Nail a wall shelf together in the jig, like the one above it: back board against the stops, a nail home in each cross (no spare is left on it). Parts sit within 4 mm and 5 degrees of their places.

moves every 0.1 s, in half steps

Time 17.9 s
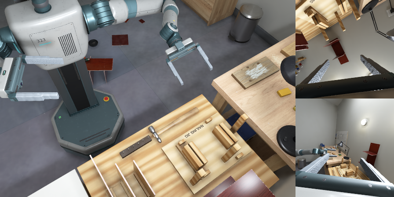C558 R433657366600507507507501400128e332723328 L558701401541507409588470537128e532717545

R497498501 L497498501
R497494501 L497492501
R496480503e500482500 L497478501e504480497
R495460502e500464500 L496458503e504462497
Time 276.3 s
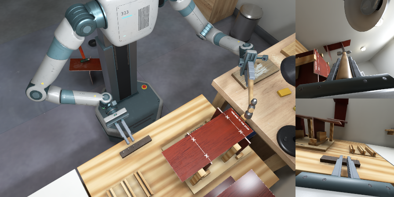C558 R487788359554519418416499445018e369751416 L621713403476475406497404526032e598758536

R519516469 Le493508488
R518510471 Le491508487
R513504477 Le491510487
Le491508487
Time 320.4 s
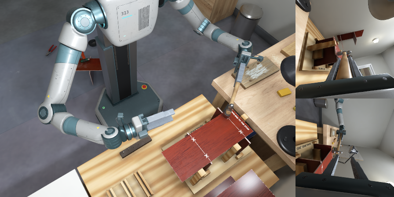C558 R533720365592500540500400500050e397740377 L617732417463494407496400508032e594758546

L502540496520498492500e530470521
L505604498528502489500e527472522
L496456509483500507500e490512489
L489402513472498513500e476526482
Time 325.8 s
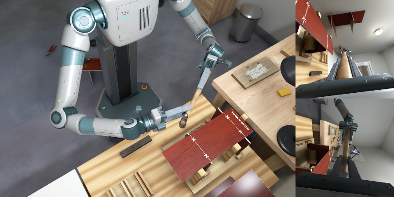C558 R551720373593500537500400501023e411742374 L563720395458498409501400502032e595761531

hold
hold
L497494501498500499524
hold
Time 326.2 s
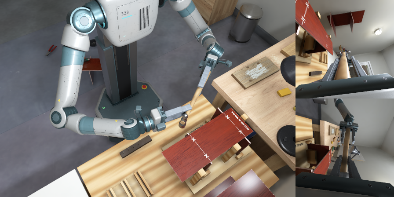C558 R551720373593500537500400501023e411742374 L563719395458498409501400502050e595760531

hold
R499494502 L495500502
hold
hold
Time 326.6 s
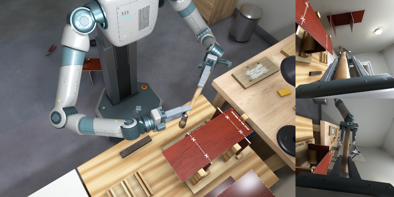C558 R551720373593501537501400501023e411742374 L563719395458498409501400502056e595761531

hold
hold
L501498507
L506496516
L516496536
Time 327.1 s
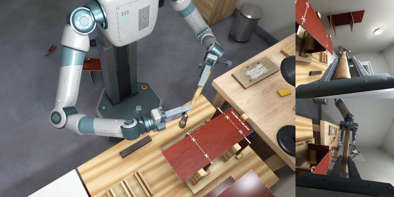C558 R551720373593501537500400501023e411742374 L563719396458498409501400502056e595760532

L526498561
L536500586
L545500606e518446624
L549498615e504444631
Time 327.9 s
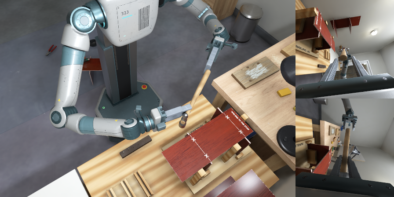C558 R551720373593501537500400501023e411742374 L576719425458498409501400502056e596747566

hold
hold
hold
hold
hold
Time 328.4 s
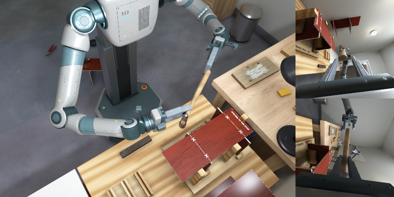C558 R552720373593501537500400501023e411742374 L577719425458498409501400502056e595747567

L498500504
hold
hold
hold
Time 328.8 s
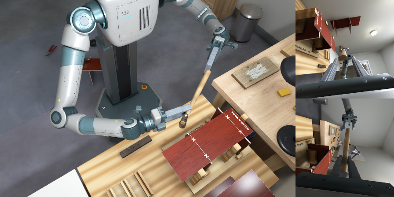C558 R551720373593501537500400501023e411742374 L577719425458498409501400502056e595747567

R496496505504502502500 L517498539
R491498505505504507500 L534494576502500501500
R484504510513506515500 L551488607
R477508516520508523500 L554480615
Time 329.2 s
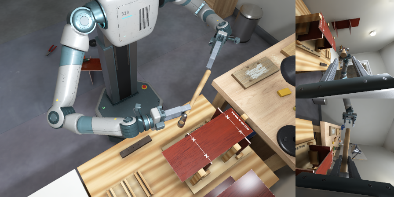C558 R550721374594504535506400496023e408740373 L583719437458499409501400501056e590745575

R472516517526510528500 L553476607
R467520517531510533500 L548476594
R466522519533512533500 L537480571
R465522521532512535500 L525486550
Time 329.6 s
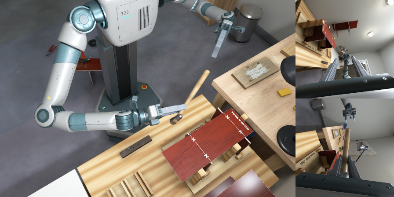C558 R546724376594514531521404480023e400730369 L590716451458499409501400501056e582743584

R465520521532512535500 L513492528
R465520521532510535500 Le502494505
R463522522534510536500
R465524523535512534500
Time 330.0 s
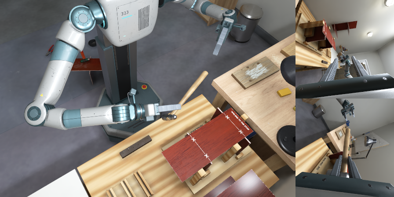C558 R540729380591530529540418458023e395720365 L592715454458498409501400501056e581743586

R465528521534512536500
R465530521534512536500e489468490
R467538517534512536500
R469544518534512536500
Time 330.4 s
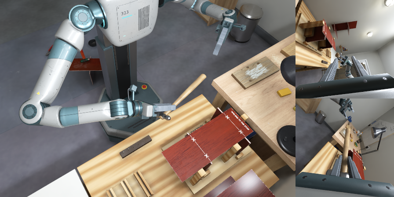C558 R534735383586543529551438440023e392715363 L592715454458498409501400501056e581742586

R474558516532512535500
R475568515532512535500
R481586511532512535500
R484602506535512534500
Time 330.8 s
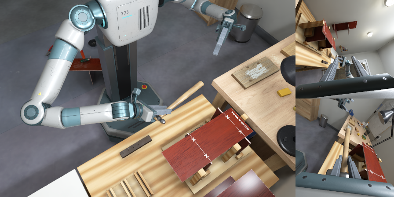C558 R531748385578554533557462427023e393715363 L592715454458498409501400501056e581742586

R490618502533512533500
R495628497531512533500e533536505
R497630496527510531500
R498620495524510529500
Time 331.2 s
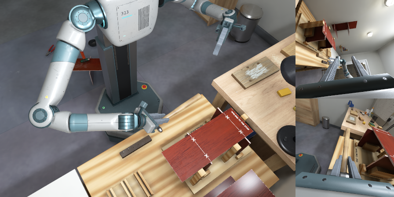C558 R530769385569561539557487419023e398721364 L592715454458498409501400501056e581742586

R499594497520508523500
R496566498514506518500
R498532499
hold
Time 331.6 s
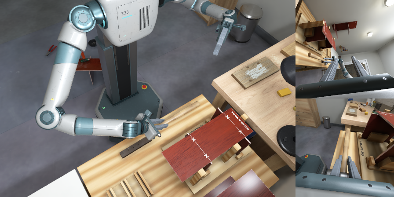C558 R530781384565564542555499416023e403726365 L592715454458498409501400501056e581742586

R497500501
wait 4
R497494501
L500498500
hold
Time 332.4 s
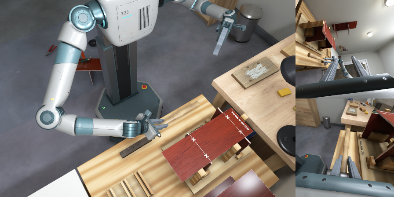C558 R530781384564564541555499416023e403726365 L592715454458498409501400501056e581742586

hold
L497498501
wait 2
R500506500
R502518496
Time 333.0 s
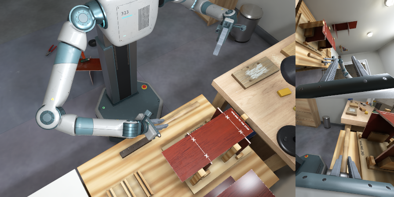C558 R531781384564564541555499416023e403726365 L592715454458498409501400501056e581742586

R503538493
R504550491501500498500
R504554491
R503548493
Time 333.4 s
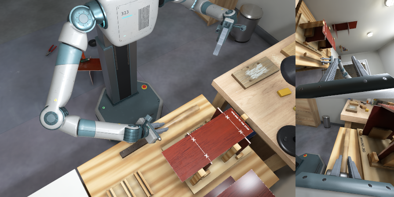C558 R532790383565563542555499416023e405730367 L592715454458498409501400501056e581742586

R502536496500500500500
R498526499
R498512499
hold
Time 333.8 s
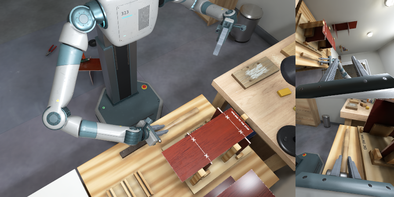C558 R532794382565564542555500416023e406733368 L592715454458498409501400501056e581742586

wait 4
R498500499
hold
hold
hold
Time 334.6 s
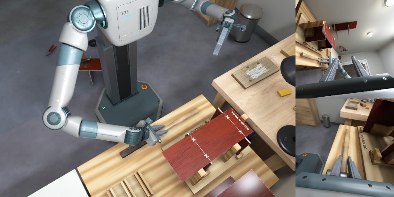C558 R532794382564564542555500416023e407733368 L592715454458498409501400501056e581742586

R498500499500500500527
hold
R499498502
hold
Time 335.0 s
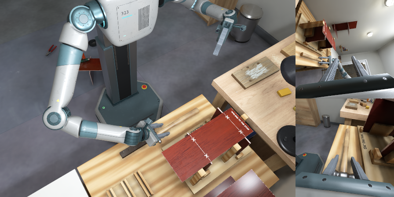C558 R532795382564564542555500416050e407733368 L592715454458498409501400501056e581742586

hold
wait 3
R495492497
R487482494
R473460487
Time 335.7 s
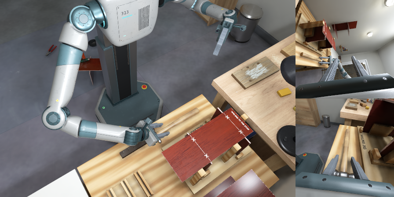C558 R531793381564564542555500416050e406732368 L592715454458498409501400501056e581742586

R456434481
R443410488
R437396512
R436388536
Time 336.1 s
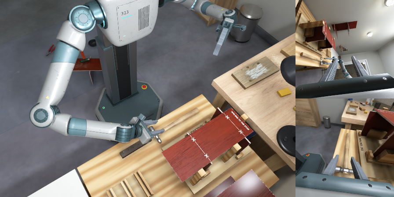C558 R522779381565564542554500416050e397725366 L592715454458498409501400501056e581742586

R435384551e427430496
R439388557e432432498
R441394558
R452410550
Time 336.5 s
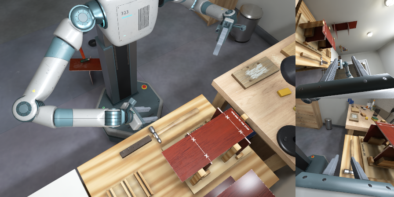C558 R512760390565564541554500416050e385713366 L592715454458498409501400501056e581742586

R464432538501498498500
R477458525
hold
hold
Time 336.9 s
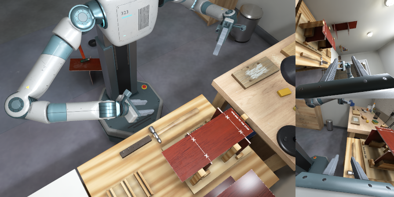C558 R508753393565564542555499416050e380708367 L592715454458498409501400501056e581742585

hold
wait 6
R498498504
hold
hold
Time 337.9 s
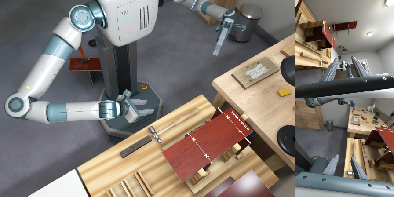C558 R508753394565564542555500416050e380708367 L592715454458498409501400501056e581742586

hold
hold
hold
hold
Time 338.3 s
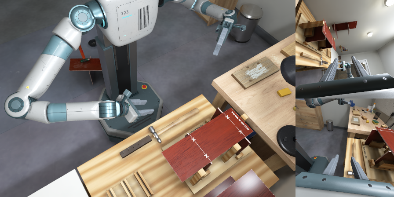C558 R508753394565564542555500416050e380708367 L592715454458498409501400501056e581742586

hold
hold
hold
hold
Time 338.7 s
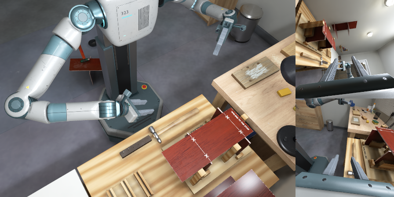C558 R508753394565564542555500416050e380708367 L592715454458498409501400501056e581742586

done
